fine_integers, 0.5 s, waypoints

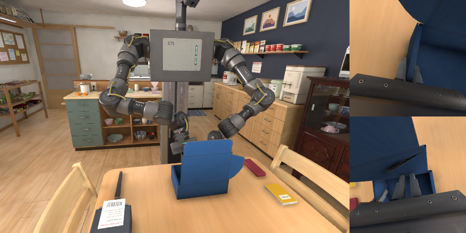R 517 -20 852, 49 22 -85, 9 -98 -20, 12. L 465 149 732, 48 2 -87, 4 -100 0, 9. Base. Camera 1139 -186 1290, -94 14 -31, 14 99 2
51721,-1996,85248,-28265,-546,-7499,1171,46503,14886,73184,-30271,-611,-7822,915,0,0,0

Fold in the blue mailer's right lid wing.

51373,-2008,85193,-28416,-574,-7606,1175,46600,14770,72857,-30213,-545,-8161,0,0,0,-3
